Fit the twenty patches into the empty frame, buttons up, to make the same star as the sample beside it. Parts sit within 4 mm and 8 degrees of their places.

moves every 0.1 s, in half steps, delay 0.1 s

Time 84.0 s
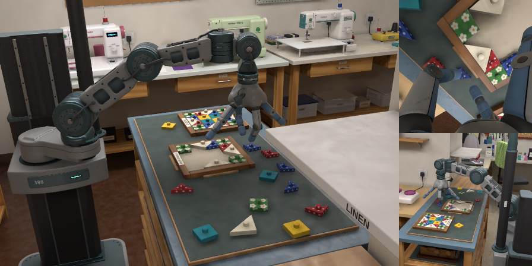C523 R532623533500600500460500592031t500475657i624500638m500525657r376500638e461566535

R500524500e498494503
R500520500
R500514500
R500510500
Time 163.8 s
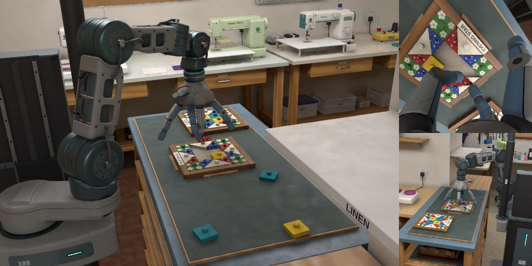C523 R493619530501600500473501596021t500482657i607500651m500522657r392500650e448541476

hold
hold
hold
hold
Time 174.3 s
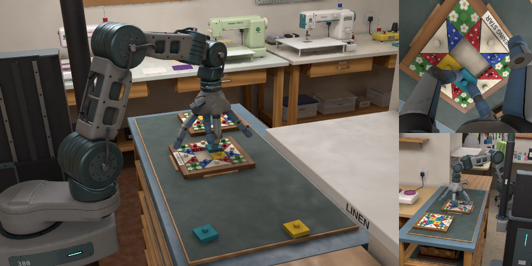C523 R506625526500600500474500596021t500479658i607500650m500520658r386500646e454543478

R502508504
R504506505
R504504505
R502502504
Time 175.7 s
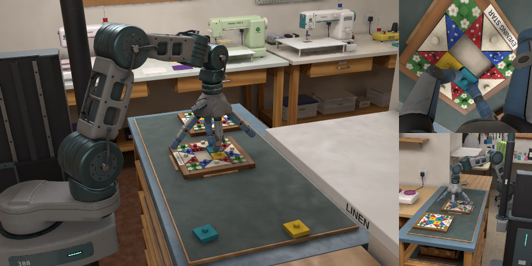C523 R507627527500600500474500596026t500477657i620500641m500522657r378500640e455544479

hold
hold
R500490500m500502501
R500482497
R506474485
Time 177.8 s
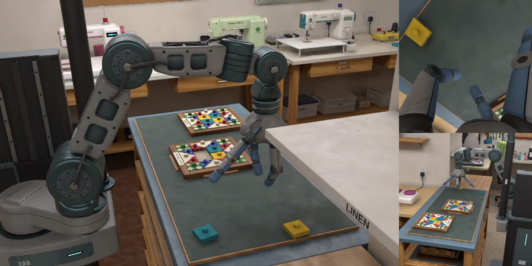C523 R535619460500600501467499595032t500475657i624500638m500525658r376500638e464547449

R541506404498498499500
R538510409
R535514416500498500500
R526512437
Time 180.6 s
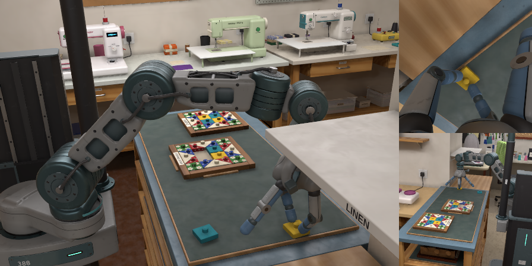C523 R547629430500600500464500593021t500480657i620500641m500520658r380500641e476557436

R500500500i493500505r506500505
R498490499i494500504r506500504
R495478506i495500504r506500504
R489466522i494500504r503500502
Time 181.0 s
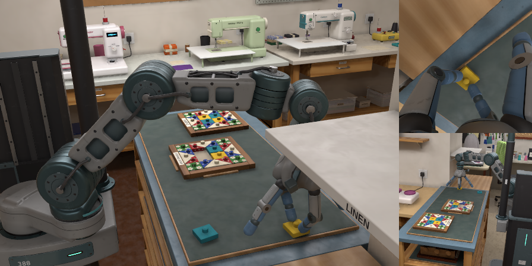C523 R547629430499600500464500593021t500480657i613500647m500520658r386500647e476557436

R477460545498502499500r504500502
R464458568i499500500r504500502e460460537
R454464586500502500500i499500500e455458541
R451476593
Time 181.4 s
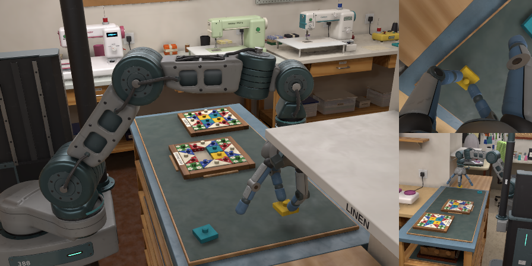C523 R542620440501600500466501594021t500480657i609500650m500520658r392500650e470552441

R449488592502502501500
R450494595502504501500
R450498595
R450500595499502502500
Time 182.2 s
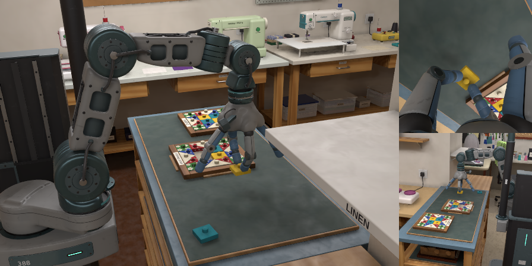C523 R522618477501600500469501595021t500480657i608500650m500520658r394500651e454542455

R450498595
R450500595500502500500
R450500595
R450504595502502501500
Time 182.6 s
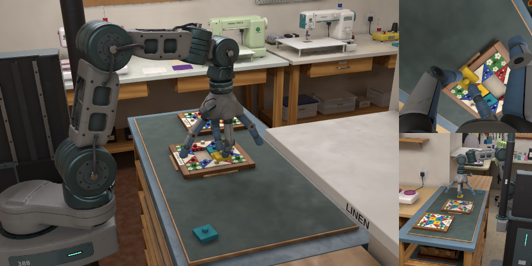C523 R510618499501600499471501596021t500480657i608500650m500520658r394500651e450540462

R453506590502502501500
R455510584
R460510570500502500500
R472508549
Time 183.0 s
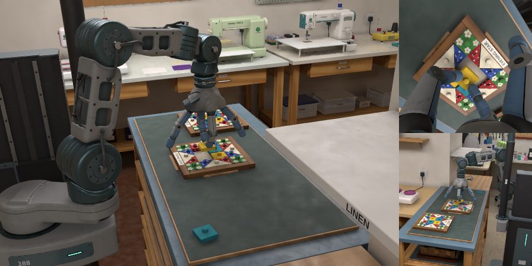C523 R501619518500600500472500596021t500480657i608500650m500520658r394500651e448540469

R485504526
R494502511
R500500503502500501500
hold
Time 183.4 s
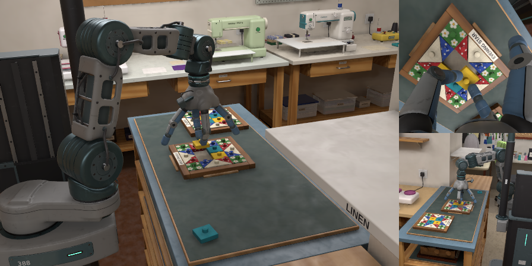C523 R498620523500600500473501596021t500480657i608500650m500520658r394500651e448540473

hold
hold
R498504499
R498510499500502500500
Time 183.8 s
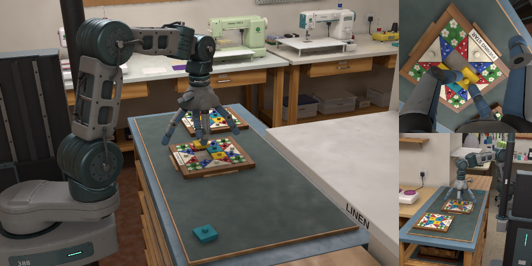C523 R498620523500600500473500596021t500480657i608500650m500520658r394500651e448540473

R500512500
R500512500500502500500
R500512500
R500512500
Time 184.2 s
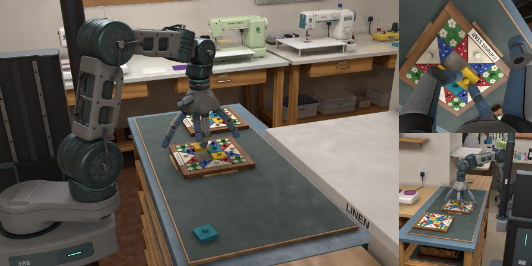C523 R498623523500600500475500597021t500480657i608500650m500520658r394500651e449541473

R500510500
R500510500
R500510500
R499510502
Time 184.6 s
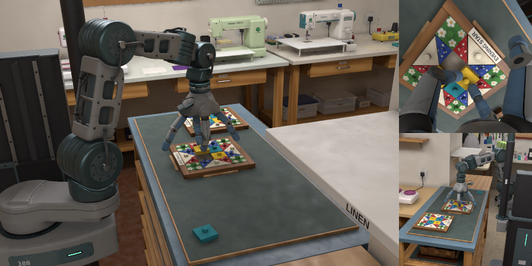C523 R498625523500600500474500597021t500480657i608500650m500520658r394500651e449541474

R495506504
R494504505
R494504505
R498504503
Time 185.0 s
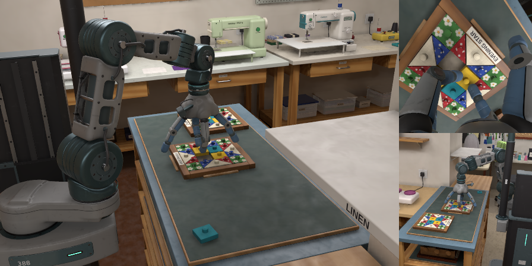C523 R497627524500600500475500597021t500480657i608500650m500520658r394500651e449541474

hold
R500502500
hold
hold
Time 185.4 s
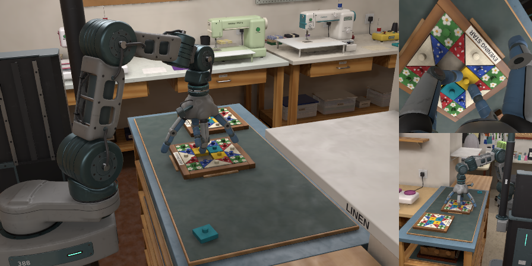C523 R497627524500600500474500597021t500480657i608500650m500520658r394500651e449541474

Ri499500501
Rt500504498i501500499m500494497r498500499
Rt500501499i508500495m500498498r492500495
Rt500498500i515500489m500502500r485500490
Rt500497500i515500489m500503500r485500489
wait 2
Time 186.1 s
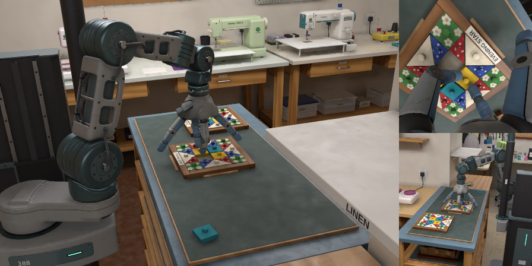C523 R497627524500600500474500597023t500479657i617500644m500521657r383500644e449541474

Rm500502500r498500498
hold
hold
Rm500502501
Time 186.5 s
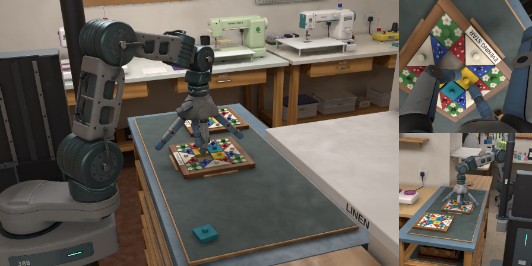C523 R497627524500600500475500597026t500477657i624500638m500522657r376500639e449541474

R500494500
R500486500m500503501
R500478493m500502501
R501472476500498500500m500501500
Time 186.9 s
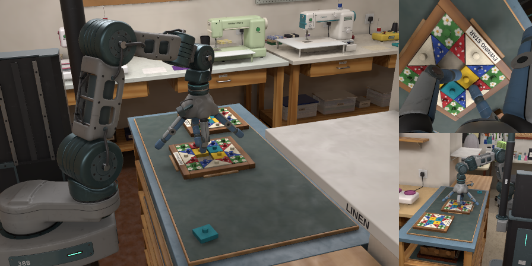C523 R497626524500600500474500597028t500477657i624500638m500523657r376500638e449541474

R501470448t500498500m500501500
R501474421500496500500
R501482404500494500500
R503488395500492500500
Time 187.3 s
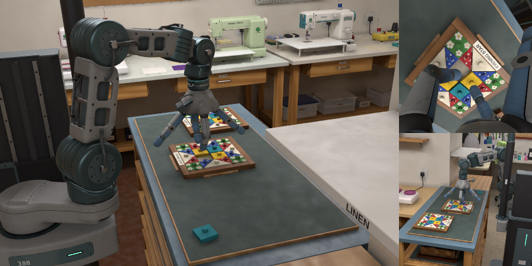C523 R497621515500600500473500596031t500475657i624500638m500525658r376500638e446539467

R502492392500492500500
R501496391499494502500
R501500391499494502500e467496453
R502500392498494499500
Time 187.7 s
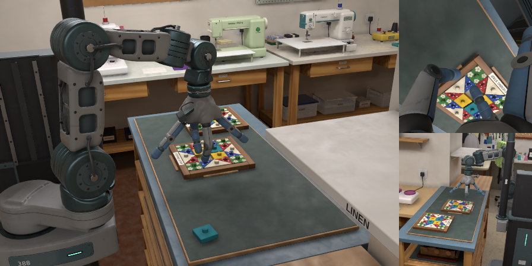C523 R498619495500600501468499595031t500475657i624500638m500525658r376500638e439538453

R502500392498492499500
R501500391499494502500
R502500392499494502500
R502500392498494499500
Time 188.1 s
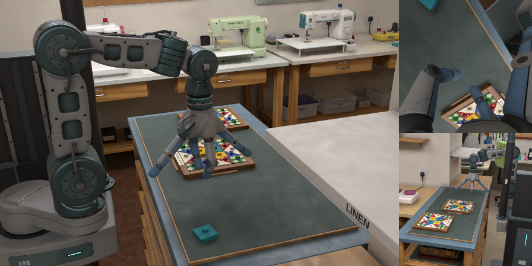C523 R498619472500600500463500593031t500475657i624500638m500525658r376500638e433538444

R502500392498494499500
R502504392500494500500
R502508397500494500500
R501512401498494499500
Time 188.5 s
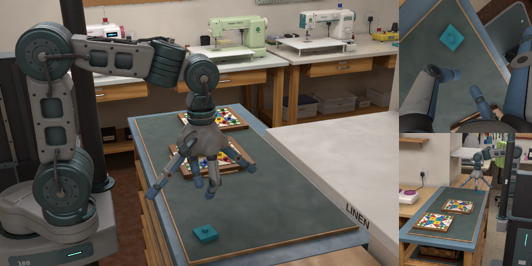C523 R499619447500600501459499591031t500475657i624500638m500525658r376500638e429538437

R502510420497494500500
R502508444
R501506468
hold
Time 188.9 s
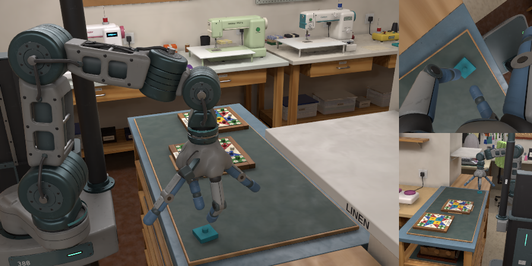C523 R499621430500600500455500589031t500475657i624500638m500525658r376500638e430538432

hold
hold
hold
hold
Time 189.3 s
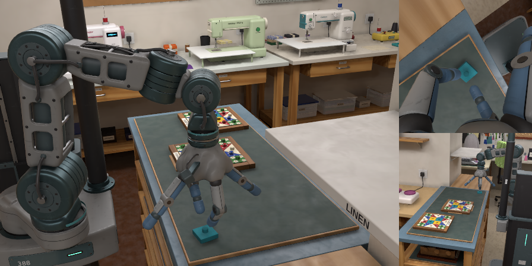C523 R499622428500600500455500589031t500475657i624500638m500525658r376500638e430538432

R500500500
R500506500
R498516499
R498524499
R498524499
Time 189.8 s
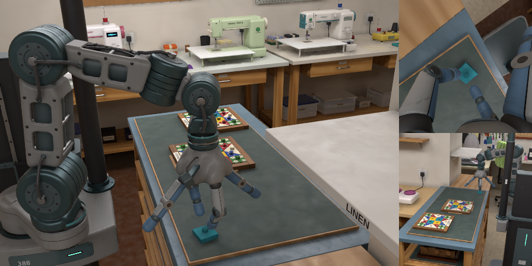C523 R499623428500600500455500589031t500475657i624500638m500525658r376500638e430538432

R500522500
R500518500
R500514500
R500508500
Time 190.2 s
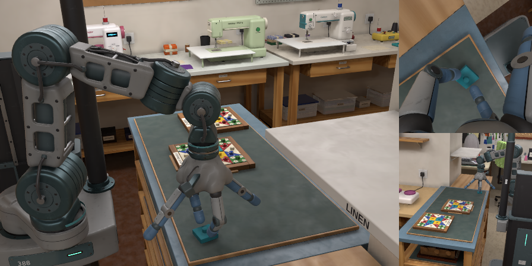C523 R499628428500600500455500589031t500475657i624500638m500525658r376500638e431538432

R499506502t500505500m500494500
hold
R500504500t500505500m500494500
Rt500505500m500494499
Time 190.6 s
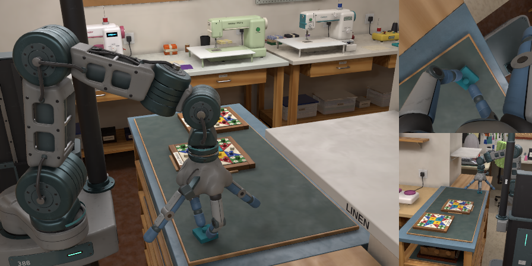C523 R499629429500600500455500589023t500479657i624500638m500521658r376500638e432538432

Rt500499500m500494500
R498504499t500502499m500497499
Rt500505497i497500502m500493496r502500502
Ri495500505r505500504
R500504497500500500500t500505498i493500506r506500506
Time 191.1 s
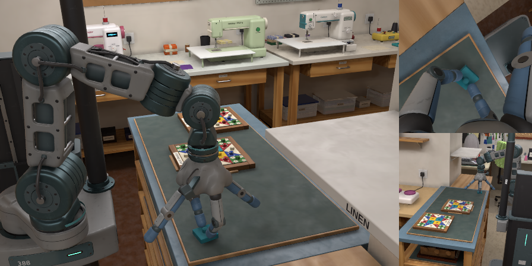C523 R499629429500600500455500589021t500479658i623500639m500519658r377500639e432538431

R500504500i493500505r506500505
R500502500i494500505r507500505
R498496499i493500505r505500503
R499486502i493500505r505500503
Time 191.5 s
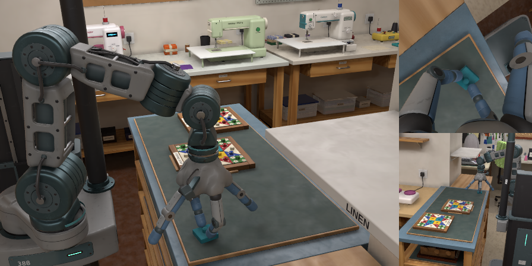C523 R499629428500600500455500589021t500479657i615500646m500519657r385500646e432538431

R500472517i497500502r507500504
R500462537500502500500i497500502r505500504
R501458566500504500500
R502460588500506500500
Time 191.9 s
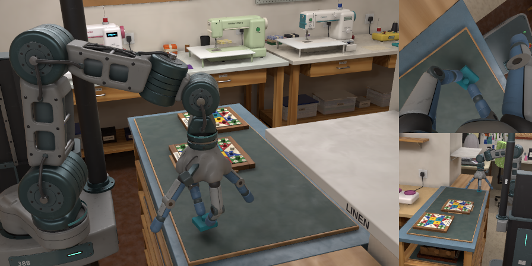C523 R499624432500600500455500590021t500479657i610500649m500519657r391500649e430538433

R503470604500508500500
R504482610500508500500i499500501r499500499
R504492610502506501500
R501498610502506501500
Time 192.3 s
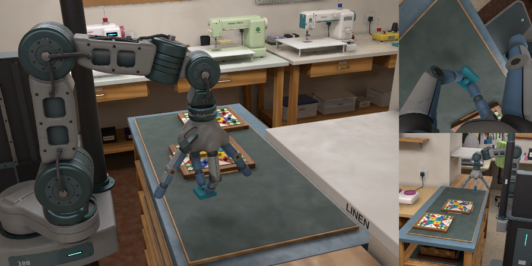C523 R499618452500600499460501592021t500479657i609500650m500519657r392500651e430538438

R501500610502508501500i502500498r502500501
R501500610500508500500i504500497
R502500608500506500500i502500498
R502502608501506498500i498500501
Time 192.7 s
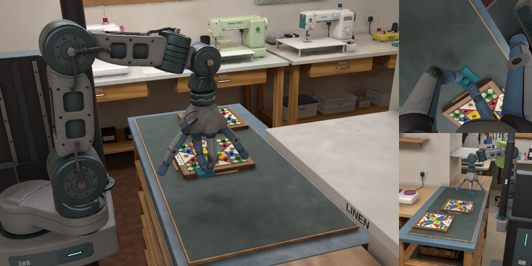C523 R500618478500600499466501594021t500479657i611500649m500519657r393500651e436538446

R502502608503506500500
R502504608502506501500i496500502
R502508601500506500500
R501512593501506498500
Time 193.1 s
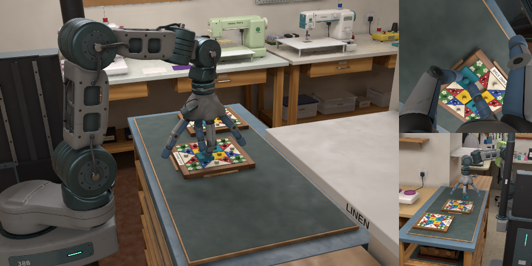C523 R500618501500600499470500595021t500479657i607500650m500519657r393500651e443538458

R500510570501506498500
R501506546
R500502520
hold
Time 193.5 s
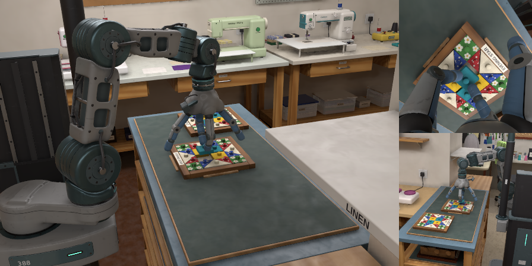C523 R500620514500600499474501596021t500479657i606500651m500519657r393500651e447540467

R500500500
hold
hold
R498502499
R498506499
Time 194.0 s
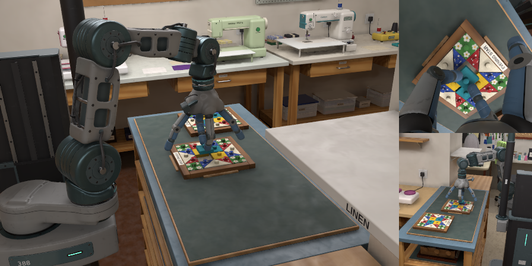C523 R500620514500600500473500596021t500479657i606500651m500519657r393500651e447540468

R498510499
R498512499
R498512499
R500512500
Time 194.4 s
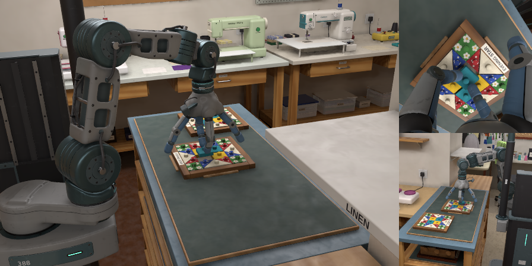C523 R500623514500600500473500596021t500479657i606500651m500519657r393500651e448540468

R500512500
R500512500
R498510499
R500508500
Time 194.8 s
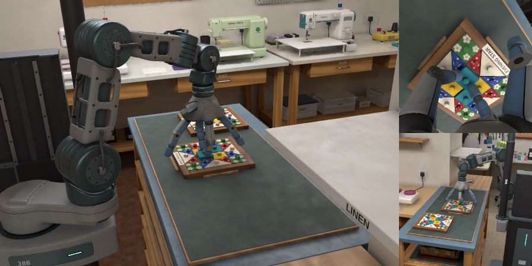C523 R500625514500600500473500596021t500479657i606500651m500519657r393500651e448540468

R500508500
R500506500
R498504499
R498504499
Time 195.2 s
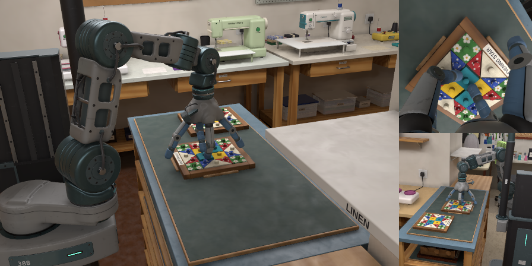C523 R500627514500600500473500596021t500479657i606500651m500519657r393500651e449540468

R500504500
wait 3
Ri501500500m500493497r499500500
Rt500503499i506500497m500496498r495500497
R500500500t500500499i513500491m500500499r488500491
